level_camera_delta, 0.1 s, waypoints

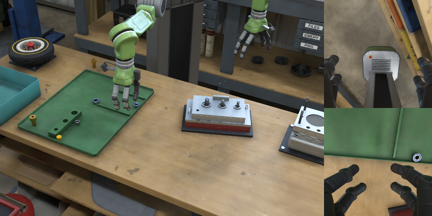R -108 874 1216, 1 100 0, 34 -1 94, 52, tips 18 -39 147, 18 29 147, -18 30 147, -18 -29 147. L 395 849 1564, 0 100 0, -84 0 -54, 126, tips 18 74 147, 18 -74 147, -18 -74 147, -18 74 147. Base. Camera 984, 1 60 80, 100 -2 0

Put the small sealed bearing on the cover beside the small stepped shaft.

R400500490500508501472t500520499i500490500m500489500r500511499 L500500500 B500500500
